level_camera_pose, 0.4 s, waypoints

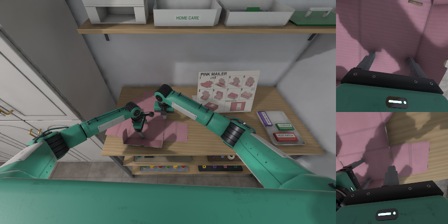R -19 655 473, 1 100 4, 99 0 -10, 0. L -160 763 446, 17 98 -2, -11 0 -99, 90. Base. Head 2 52. Camera 779, 0 79 61, 100 0 0
R495664368501600504599500490000 L460691362517598498489500401090 B500500500 E500500

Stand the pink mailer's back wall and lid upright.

R498666394501600510599500490000 L460694361518598497488499401090
